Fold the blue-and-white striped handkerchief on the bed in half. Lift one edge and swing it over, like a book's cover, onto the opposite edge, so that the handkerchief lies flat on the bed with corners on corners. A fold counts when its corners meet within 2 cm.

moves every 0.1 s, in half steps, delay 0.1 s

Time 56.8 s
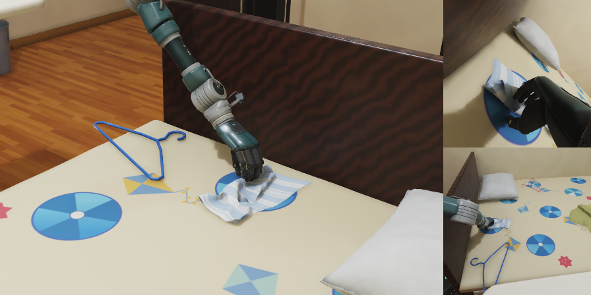C526 R520691600510598483571481432036t515521625i521573625m504573625r487573622l473575609e451590660

Rt500499500
hold
Rt500503500i500498500m500497500r500497500l500498500
R503500500t501504500i500499500m500499500r500494500l500494500
R503500497t501512498i499495499m500498499
R503500497500498500500t502521494i499490498m500495498r500496500l500496500
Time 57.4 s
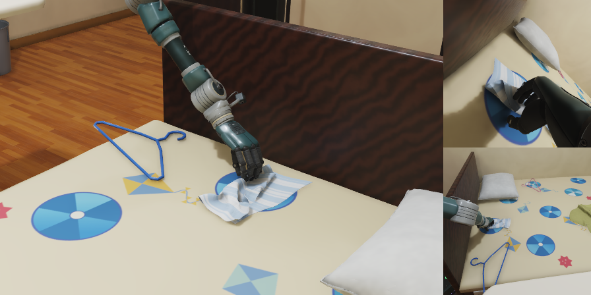C526 R520691600510598483571481432033t515523624i521571625m504571625r487570622l472573609e451591660

R506498497500496500500t502522493i500488497m500493498r500497500l500497500
R507494499506496503500t502522491i500487496m500492498r500497500l500497500
R509492497510496507500t502517493i500489497m500493499r500497500l500496500
R510488496511496509500m500494499r500497500
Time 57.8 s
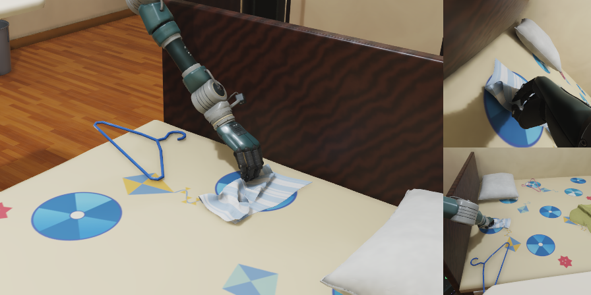C526 R521691599509599486573484433000t517549617i521559622m504563623r487565622l472567610e454587656

R509488494511496511500i499490497m500495499r500496500l500496500
R509488494511496511500t501511495i499489497m500494499r500496500l500496500
R507490493510496510500t501512495i499488496r500496500l500496500
R506494494508496509500t502513494i500487495m500494498r500497500l500497500
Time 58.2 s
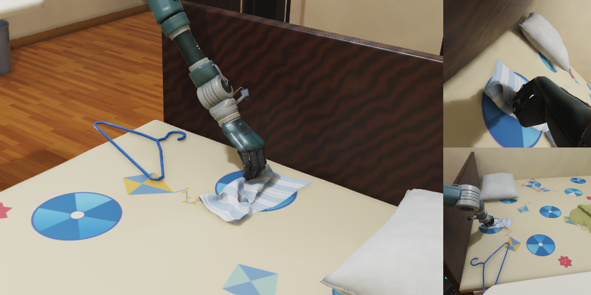C526 R522689599503600493575494434000t517550617i520559623m504560623r487561622l472563610e460580649

R506494494507496507500i500486495m501494498r500497500l500497500
R507494496507496504500t502514493m501493498
R506496497i499485495r500498500
R503498500503496500500m500493497l500499500
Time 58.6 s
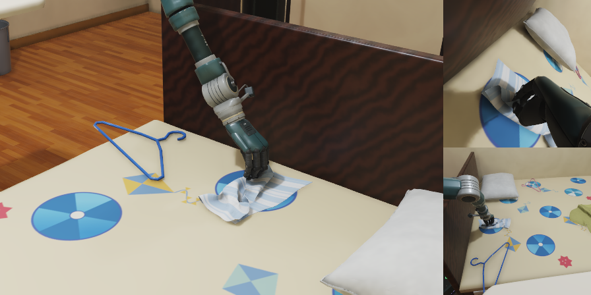C526 R523688598498600499577501437000t517550618i521559624m504559624r487557622l472559610e467574644

Rt501515492i500484494m500493497r500498500l500499500
Ri500484494m500493497l500498500
Rt502516492
Rm501493498r500499500
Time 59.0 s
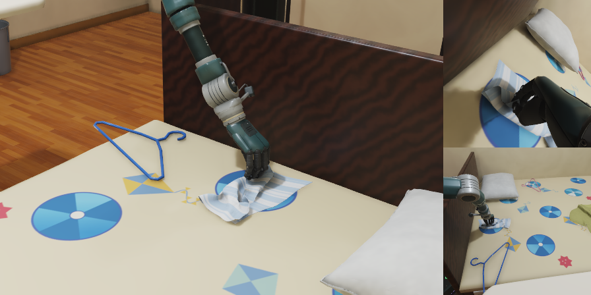C526 R523688597498600501578502438000t518550619i521559625m504557624r487555622l472557610e467574644

Ri499483493m501493497
Rt501517491m501492497r500499500l500499500
R501494501500498500500i499482493r500499500
R511470503501488501500
R523444506503478503500r500499500
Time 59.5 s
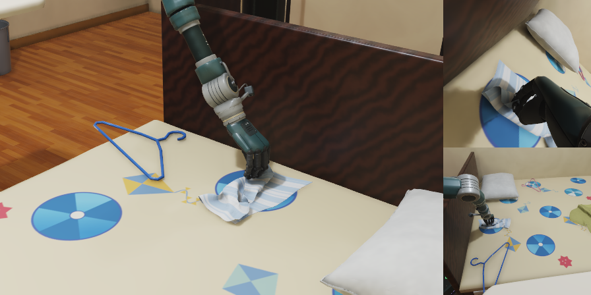C526 R523687598498600501579502439000t518551619i521559625m504557625r487554622l472556610e467574644

R531430509504472501500l501499500
R534432514504470501500
R542438514504470501500
R552448513503472503500
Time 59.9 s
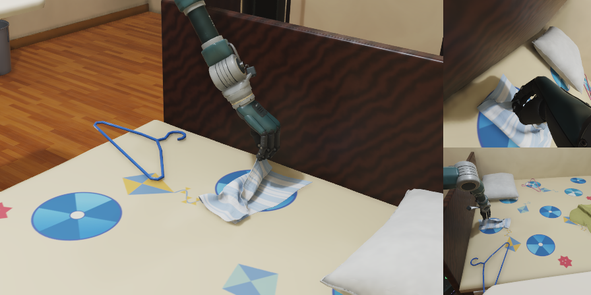C526 R530674600497600503590504456000t518551619i521558625m505557625r487553622l473555610e470562641

R564470505503472503500
R571494498503472503500
R574514492503470503500e554542489
R568528489503470503500e552566493
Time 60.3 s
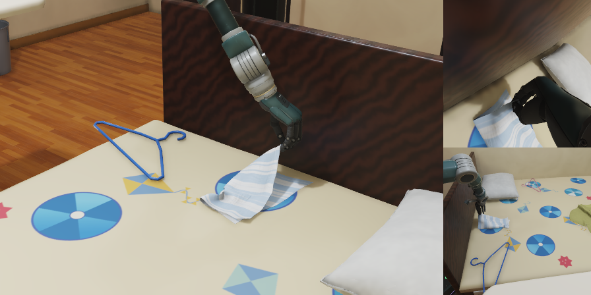C526 R543669600494600504597507476000t518551619i521558625m505556625r487553622l473555609e480558638

R558542488503472503500e551582500
R551552489501474501500e557586506
R538562493501484501500t501517491e552586513
R527566496e542586520
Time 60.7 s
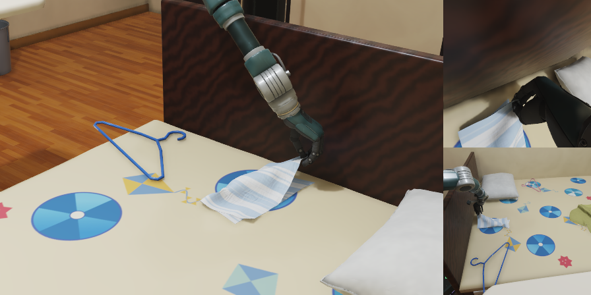C526 R556680597491600504600509497000t518551619i521558625m505556625r487553622l473555609e494577638

R516556499e530572521
R507540501m500492496r500499500e518552519
R503520500t501517490i499482492
hold
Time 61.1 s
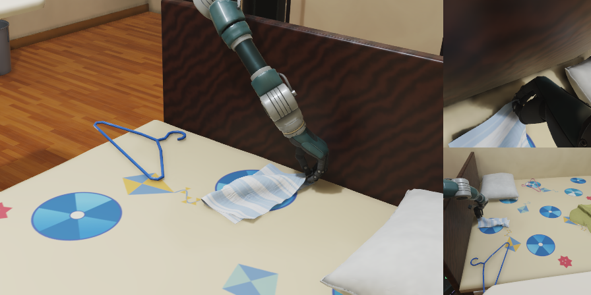C526 R558689597491600504600509497000t518551619i521559625m504556625r487552622l473555609e498587641

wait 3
Rt501517491i498482493
Rt500508496i499487495m500497498r500503500l499503500
Rt498492502i500498498m500503500r500508500l499508500
Rt498480505i500505500m500508501r501507499l500506500
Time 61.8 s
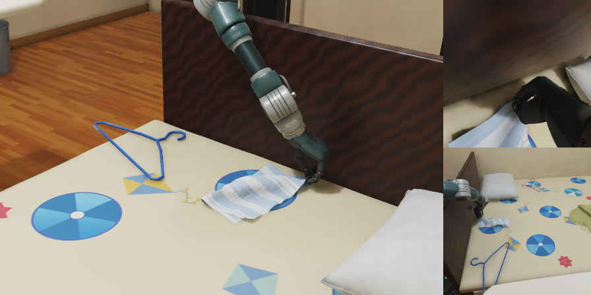C526 R558690597491600504600509497000t518551619i521559625m504556624r487555622l472558609e498588641

Rt497477505i500506500m500509501r500508500l500509500
Rt499482504i500506501r500507500
Rt500494501i500502500m500502500
Rr500502500
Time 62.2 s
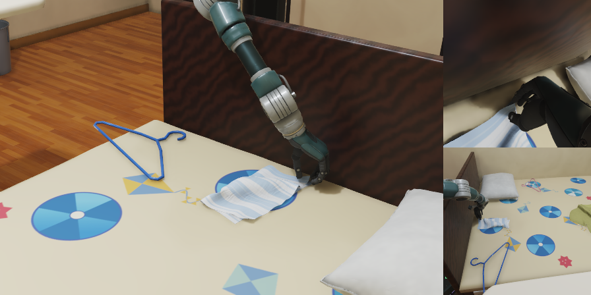C526 R558690597492600504600509497022t515528625i521565625m504565625r488564621l472566610e498588641

hold
R504496501t500501500
R506490500
R503464497497502500500
R490438493497506500500
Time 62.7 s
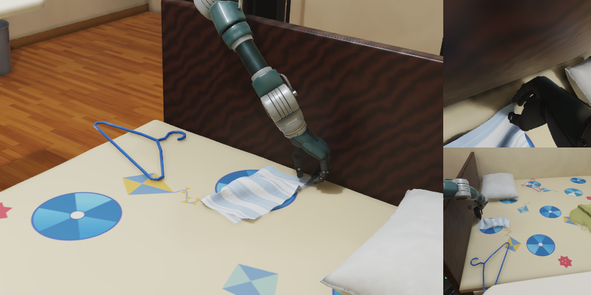C526 R559688596491600504600509497020t515529625i521564625m504565625r488565621l472567610e498588641

R468434487499516499500
R448448484499526496500
R432468483499532496500
R427482483497534497500
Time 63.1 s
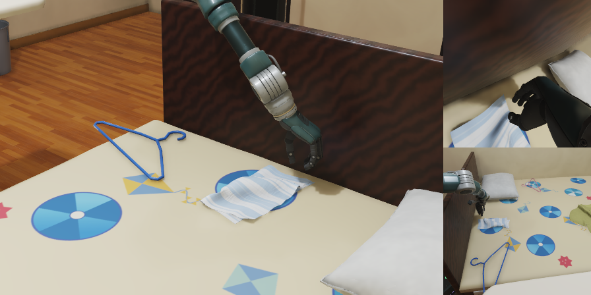C526 R549676593494600503598506480020t515529625i521564625m504565625r488565621l472567610e484573638

R422492481497532497500
R421496480497532497500
R421500480497532497500
R424502480497532497500
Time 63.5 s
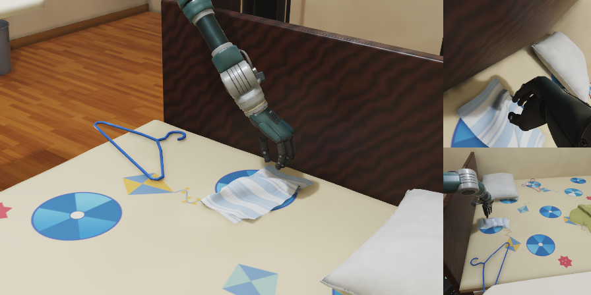C526 R534675589497600503591504460020t515529625i521564625m504565625r488565621l472567610e475571640

R425504478496532499500
R424508477496532499500
R425508475496532499500
R429508477497530500500
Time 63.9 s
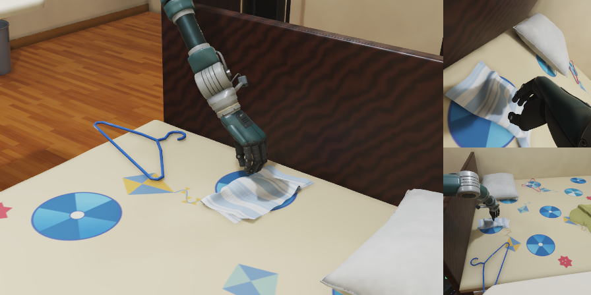C526 R518676583499600501579501439020t515529625i521564625m504565625r488565621l472567610e466570644

R458506486497518500500
hold
R500498500
hold
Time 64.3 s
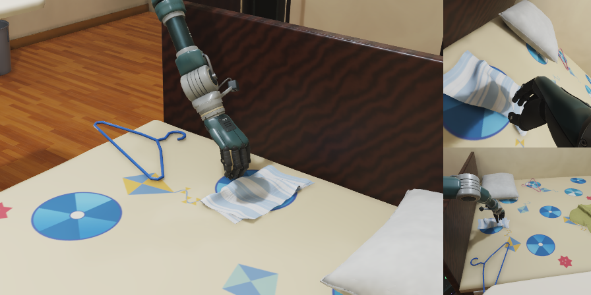C526 R510678581500600500572500431020t515529625i521564625m504565625r488565621l472567610e462571646

hold
hold
R499518493503510500500
R497538483506518500500
R496552487507520501500
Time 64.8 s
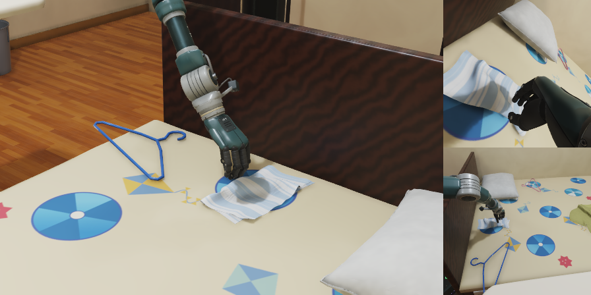C526 R510679580500600500570500429020t515529625i521564625m504565625r488565621l472567610e463572645

R492548497504518501500
R483538508
R476524513
R467514515
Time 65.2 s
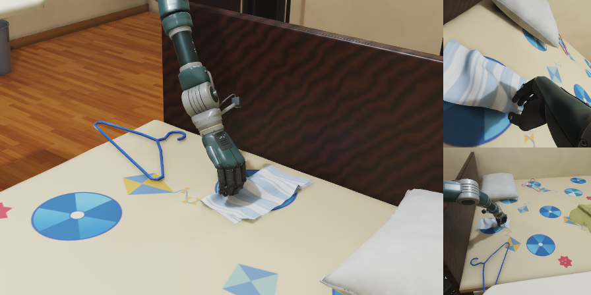C526 R508689578500600504562504421020t515529625i521564625m504565625r488565621l472567610e468580645

R465510518
R460506520
R462502518
R466500517501502501500
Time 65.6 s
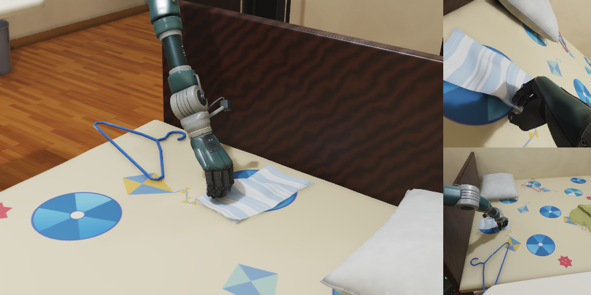C526 R500692581500600504562503421020t515529625i521564625m504565625r488565621l472567610e462582649

R474496514
R487478507500500500500
R499458504
R518436502
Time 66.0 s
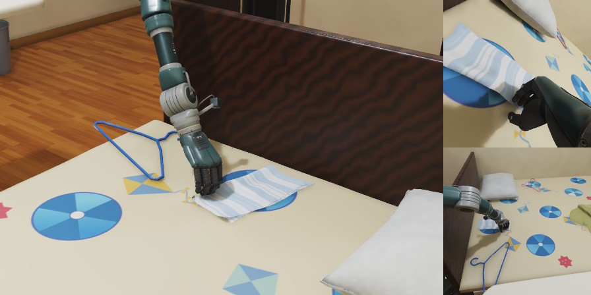C526 R494691584499600504561504421020t515529625i521564625m504565625r488565621l472567610e458581651

R531428503
R525450503
R510480504
hold
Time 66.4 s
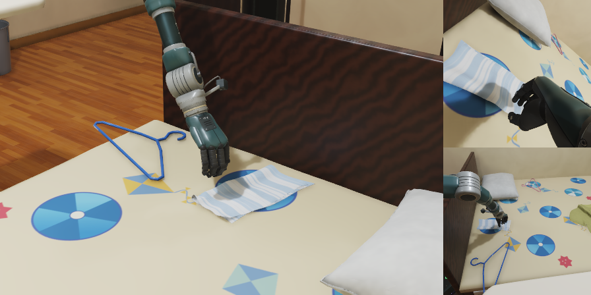C526 R499678584499600504561504421020t515529625i521564625m504565625r488565621l472567610e458567647

hold
R534496495497500500500
R568496489496500499500
R588498486496500499500
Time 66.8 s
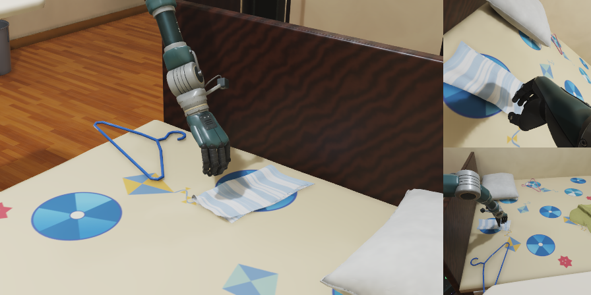C526 R503678584500600503561503421020t515529625i521564625m504565625r488565621l472567610e462566645

R584504485
R579512484496500499500
R575526482
R564544485496502499500
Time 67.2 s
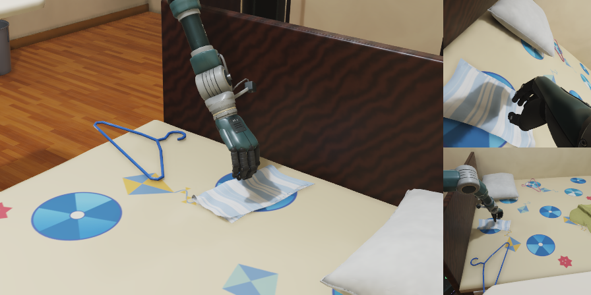C526 R520680580501600501561500421020t515529625i521564625m504565625r488565621l472567610e476569640

R552554485
R533548490496500499500
R518532493496500499500
R506520497
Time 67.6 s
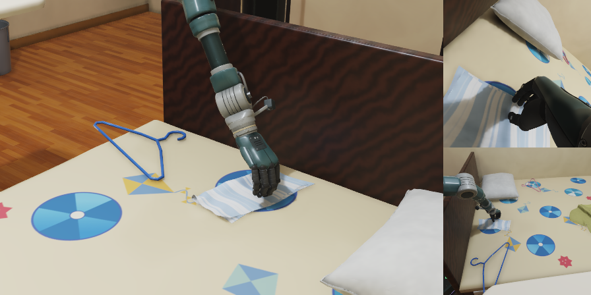C526 R529690577502600499561498420020t515529625i521564625m504565625r488565621l472567610e483581641

R503514500
R503508500499500501500
R508504500
R517504497
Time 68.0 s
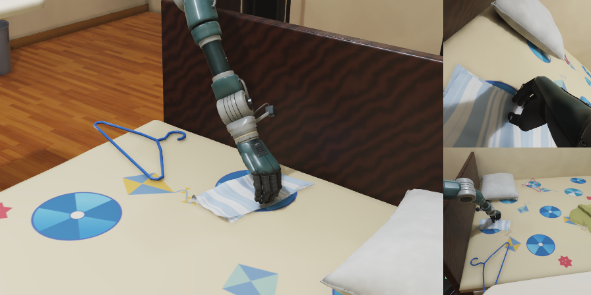C526 R530692576501600498560498420022t515528625i521564625m504565625r488565621l472567610e485583641

R524504496t500503499
R521504499
Rt502505499
Rt503505499
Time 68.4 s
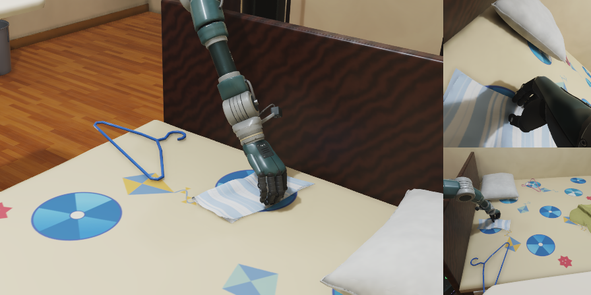C526 R533692575501600498560498420023t513527624i521564625m504565625r488565621l472567610e488584641

Rt503505499i500499500r500495500l500495500
Rt502508498i500497499m500498499
Rt502510498i500496499
hold
